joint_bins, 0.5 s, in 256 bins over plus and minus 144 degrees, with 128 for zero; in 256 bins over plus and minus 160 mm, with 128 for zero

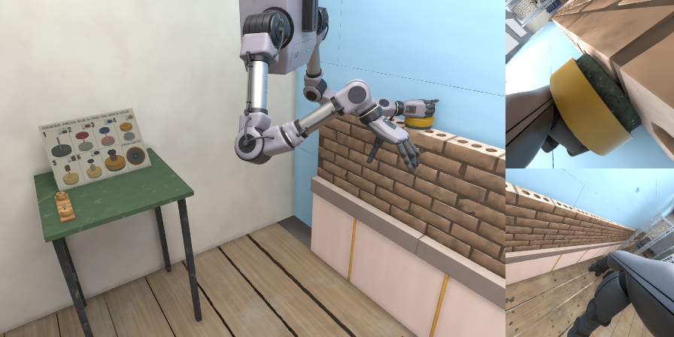R joints 4 31 126 -156 87 -162, 447 -250 1160, 4 -1 -100, 100 -2 4, 96, tips 15 -12 123, 26 105 124, 5 106 125, -16 106 122, -40 102 103. L joints -10 25 83 -90 -29 31, 494 502 1103, 41 91 -5, -91 41 1, 23, tips 15 -26 123, 22 -69 126, 5 -59 124, -12 -63 121, -37 -89 109. Torso joints 679. Base. Camera 539 -1245 1607, -43 79 -44, 89 46 -4

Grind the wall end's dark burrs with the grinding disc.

128 128 128 128 128 128 255 128 128 128 128 128 128 128 128 128 128 128 128 128 128 128 128 128 128 128 128 128 237 128 149 125 130 111 127 128 113 128 127 113 129 125 116 121 128 128 128 128
